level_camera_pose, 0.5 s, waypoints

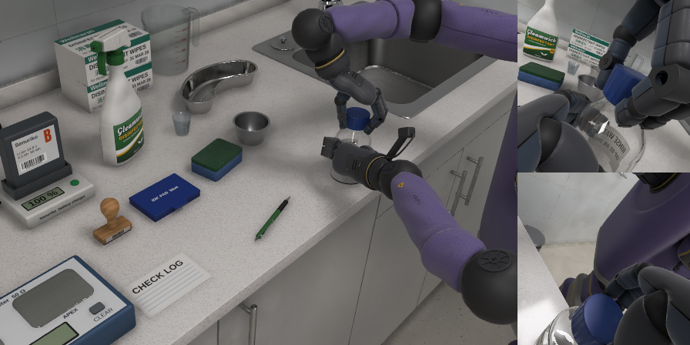R 213 606 981, 2 100 1, 94 -1 -34, 30, tips 4 19 103, 26 65 106, 7 65 106. L 218 676 988, 25 47 84, 96 0 -29, 59, tips 16 -6 106, 26 -81 107, 7 -81 107. Camera 735, 3 60 80, 100 -5 0
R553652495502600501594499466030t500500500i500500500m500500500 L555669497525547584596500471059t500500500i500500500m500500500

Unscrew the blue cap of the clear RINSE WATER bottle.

R554652496501600501587499550018t501502500i500498500m500499500 L554669496546547576586500448044t500454487i500536491m501520498
